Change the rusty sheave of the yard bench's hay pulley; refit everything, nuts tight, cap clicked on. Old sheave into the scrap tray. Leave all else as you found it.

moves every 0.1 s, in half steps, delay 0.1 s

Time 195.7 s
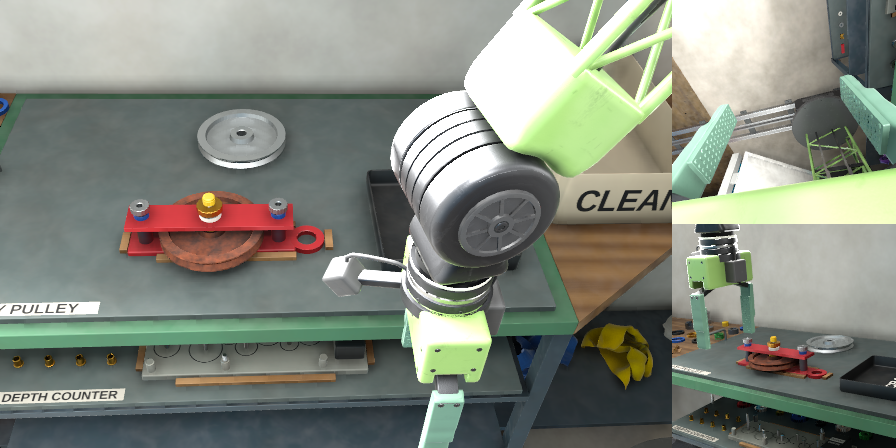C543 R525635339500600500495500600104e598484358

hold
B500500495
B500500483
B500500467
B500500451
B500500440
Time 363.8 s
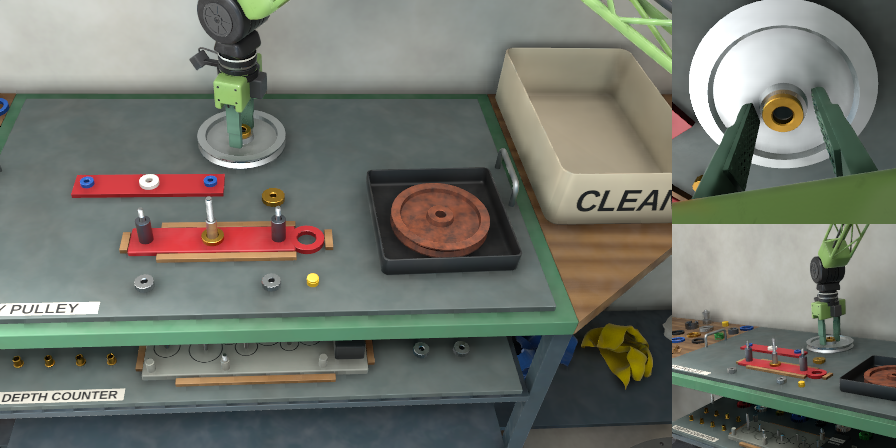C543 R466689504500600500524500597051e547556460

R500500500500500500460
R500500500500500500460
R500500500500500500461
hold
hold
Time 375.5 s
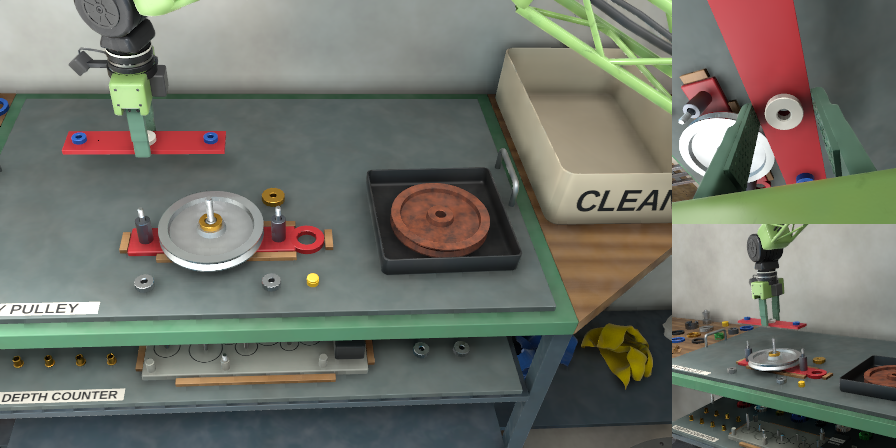C543 R436667467500600500494500600050e536556434

R565474431
R571480426
R573488425
R571494428
R559502437
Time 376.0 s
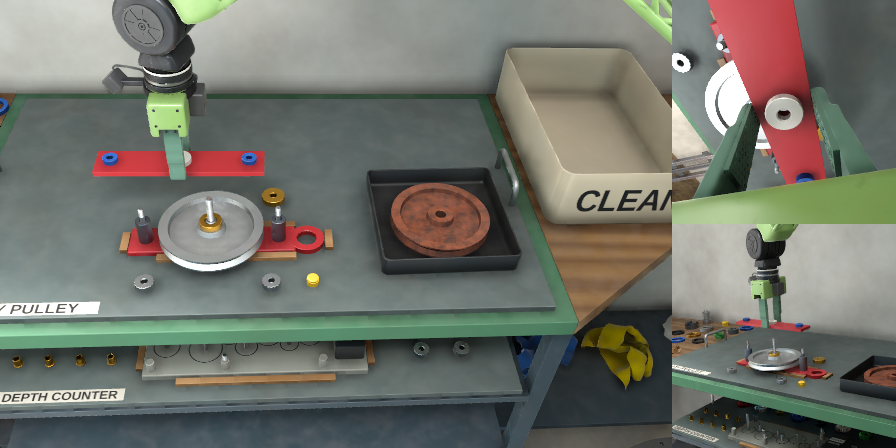C543 R454664448500600500494500600050e546535423

R547508452
R530512468
R517510482
R508506494
hold
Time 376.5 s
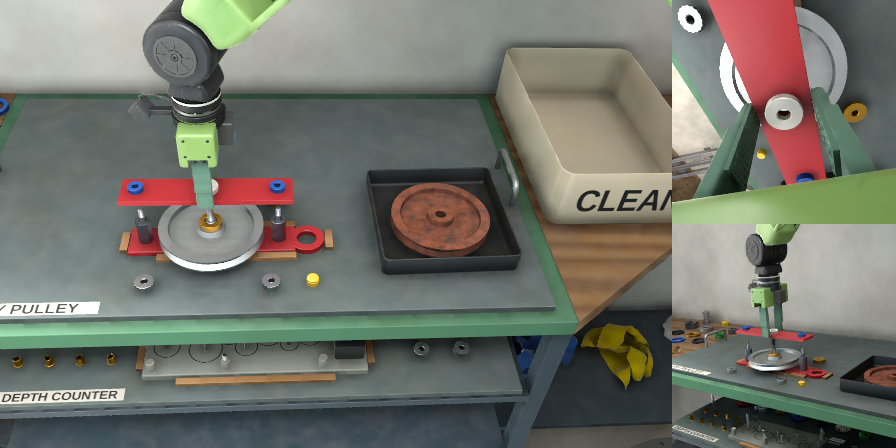C543 R462668440500600500494500600050e548530419

hold
hold
R500496500
R500498500
hold
R500502500
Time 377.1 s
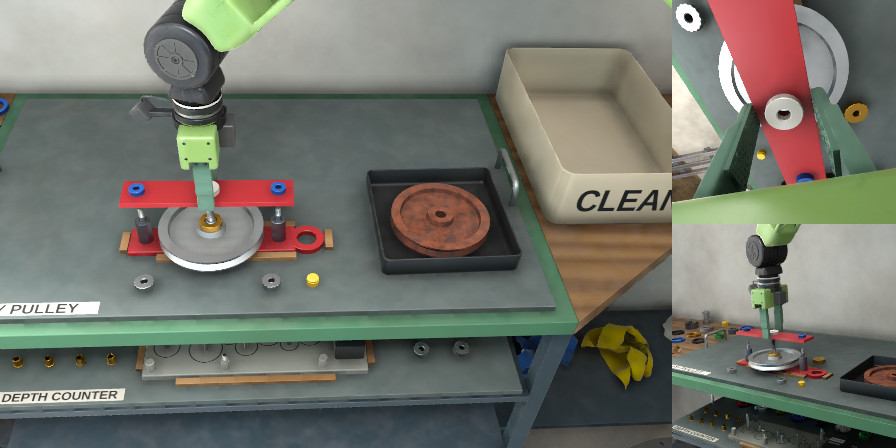C543 R461668440500600500494500600050e548531419

R500504500
R500506500
R500504500
R500504500
R500506500
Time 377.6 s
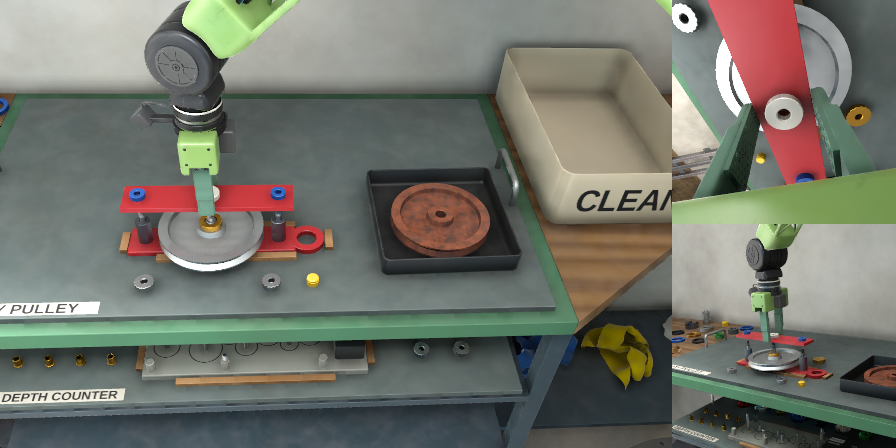C543 R461671440500600500494500600050e547532419

R500506500
R500504500
R500504500
R502506499
R502506499
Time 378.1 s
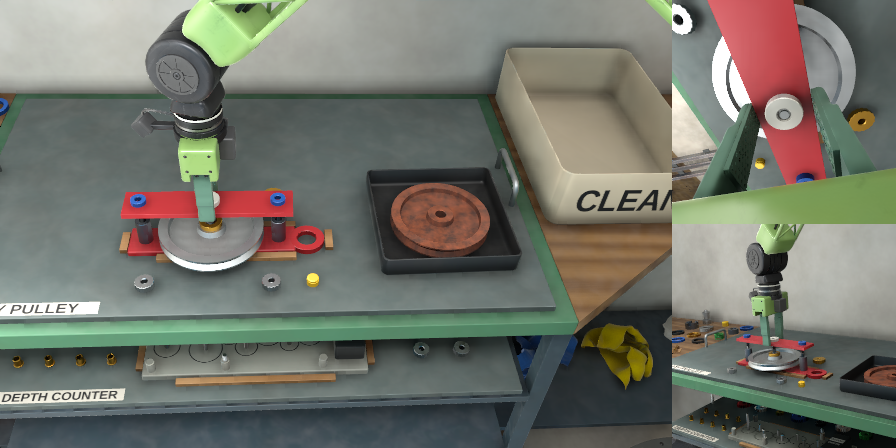C543 R461674440500600500494500600050e546534419

R500506500
R500506500
R500506500
R502506499
R502506499
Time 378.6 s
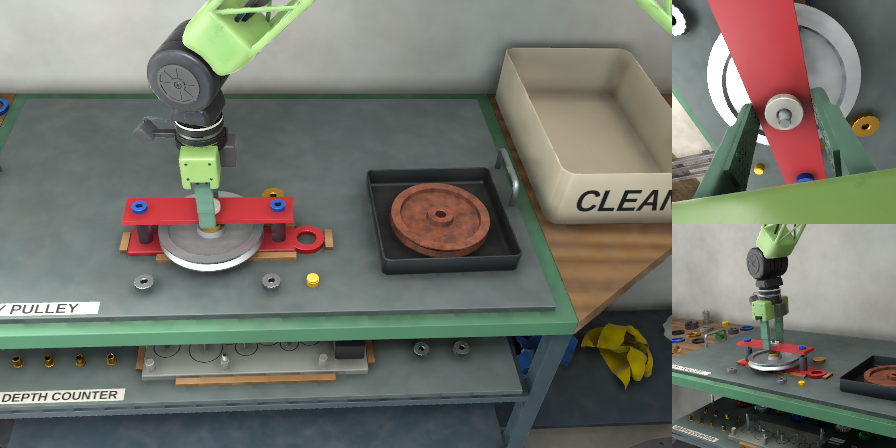C543 R461677440500600500494500600050e544535420

R500506500
R500504500
R500506500
R500504500
R500500500
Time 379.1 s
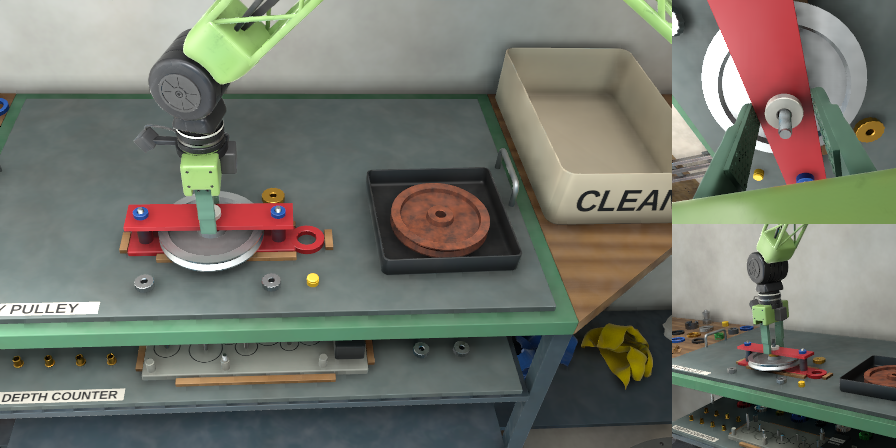C543 R461680440500600500494500600050e543537420

hold
hold
R500496500
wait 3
R500500500500500500510
R500500500500500500509
hold
hold
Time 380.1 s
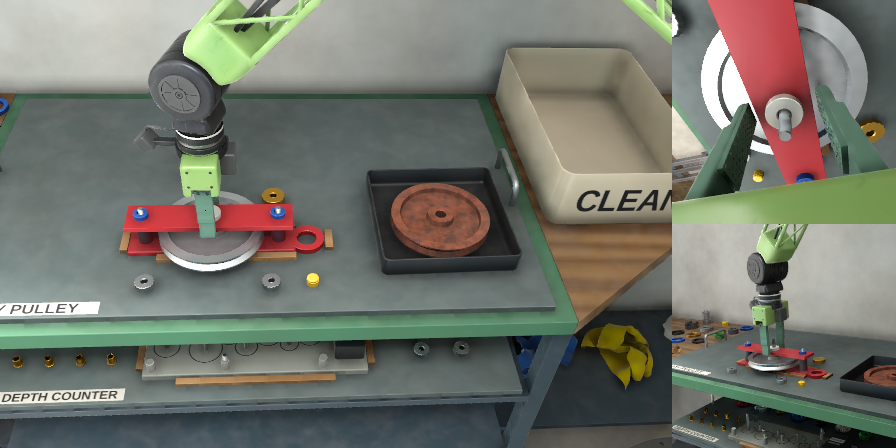C543 R461680440500600500494500600059e543537420

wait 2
R502486499
R503470501
R503454501
R500448500
R495446496500502500500
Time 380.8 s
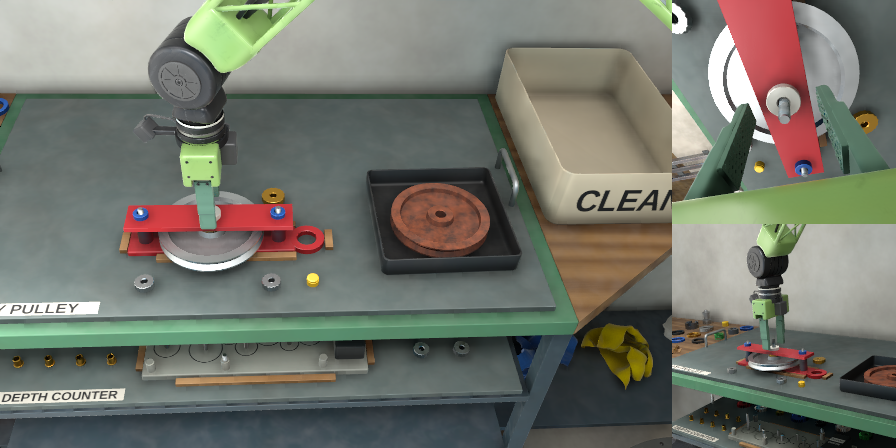C543 R462672440500600500494500600059e547532419

R490448490500504500500
R473460471500506500500
R457472453500508500479
R443496435500510500500
R435520428500512500500
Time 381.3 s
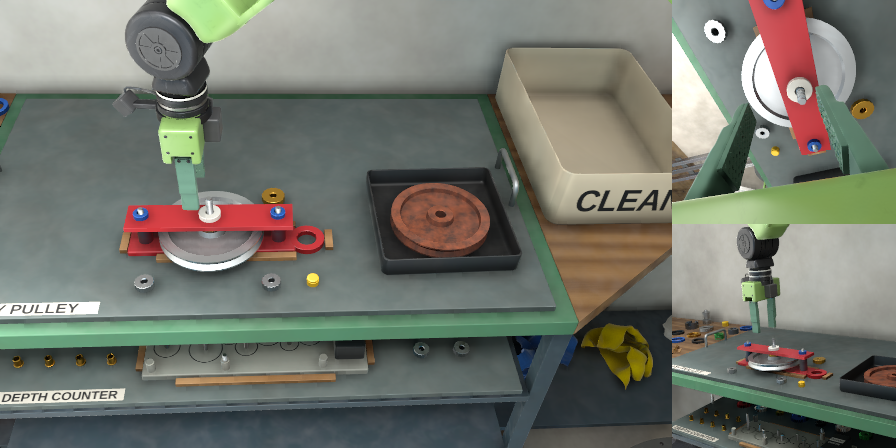C543 R455661432500600500499500600051e546532412

R439550433500512500500
R449570443500510500500
R463586461498510501500
R475596475498510501500
R489584488
